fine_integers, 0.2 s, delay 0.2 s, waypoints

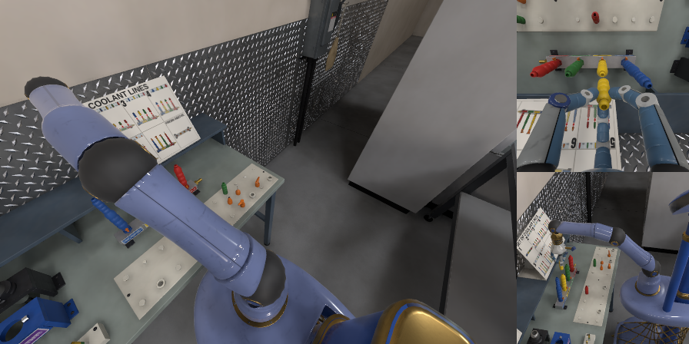R 595 70 286, -1 0 -100, 50 87 0, 17, tips 0 -15 146, 15 9 146, -13 8 146. Base. Camera -9 90 730, 43 -52 -74, -77 -64 0
59470,7007,28564,-8106,-30275,-46,1650,0,-1527,14590,1510,945,14570,-1344,806,14561,0,0,0

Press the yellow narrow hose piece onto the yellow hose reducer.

59581,6831,24843,-8000,-30387,-155,217,0,275,13608,-956,-535,12940,937,-425,13061,-3,-4,-4
